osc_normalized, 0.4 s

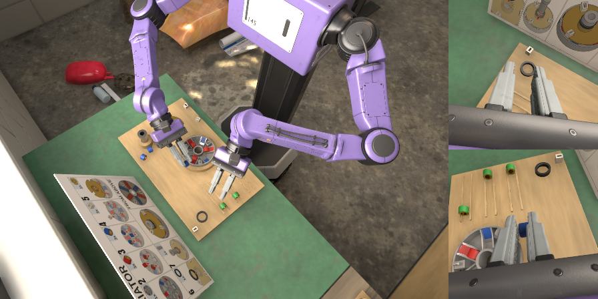R 562 57 874, 14 78 -61, 99 -17 1, 15. L 576 209 910, 74 18 -64, 24 -97 0, 25. Base. Camera 791 377 1714, -36 -27 -89, -67 74 5

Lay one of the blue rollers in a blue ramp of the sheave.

[-0.284, 0.050, -0.094, -0.010, 0.006, 0.032, 0.73, 0.000, 0.000, 0.000, 0.000, 0.000, 0.000, 0.48, 0.000, 0.000, 0.000]
